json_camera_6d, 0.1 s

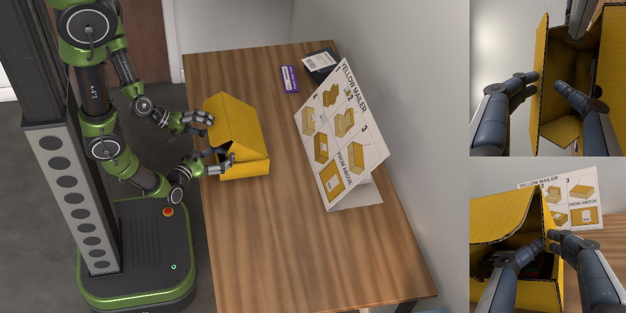R -17 -3 1694, 94 -26 20, 33 78 -53, 0, tips 0 -8 144, 12 7 145, -12 8 146. L -79 -102 1729, 96 8 -27, 17 59 79, 23, tips 0 18 145, 12 -21 147, -12 -23 147. Base. Camera 1445, 0 -62 -79
{"right": {"position": [-0.017, -0.003, 1.694], "rotation": [0.020, -0.563, -0.826, 0.333, 0.783, -0.525], "gripper": 0.000, "thumb": [0.000, -0.008, 0.144], "index": [0.012, 0.007, 0.145], "middle": [-0.012, 0.008, 0.146]}, "left": {"position": [-0.079, -0.102, 1.729], "rotation": [-0.219, 0.807, -0.549, 0.172, 0.585, 0.792], "gripper": 0.023, "thumb": [0.000, 0.018, 0.145], "index": [0.012, -0.021, 0.147], "middle": [-0.012, -0.023, 0.147]}, "base": [0.000, 0.000, 0.000]}

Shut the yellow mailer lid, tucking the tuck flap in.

{"right": {"position": [-0.018, -0.002, 1.695], "rotation": [0.027, -0.563, -0.826, 0.335, 0.784, -0.523], "gripper": 0.000, "thumb": [0.000, 0.010, 0.134], "index": [0.012, -0.001, 0.143], "middle": [-0.012, -0.010, 0.136]}, "left": {"position": [-0.092, -0.104, 1.732], "rotation": [-0.217, 0.806, -0.550, 0.170, 0.586, 0.792], "gripper": 0.021, "thumb": [0.000, 0.018, 0.145], "index": [0.012, -0.020, 0.147], "middle": [-0.012, -0.020, 0.147]}, "base": [0.000, 0.000, 0.000]}
